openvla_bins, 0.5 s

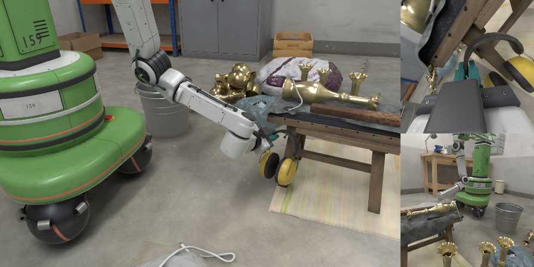R 257 6 1085, 68 -11 72, 48 81 -33, 12. Camera 739, -4 -88 -47

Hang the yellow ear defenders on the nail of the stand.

129 133 133 128 128 128 1
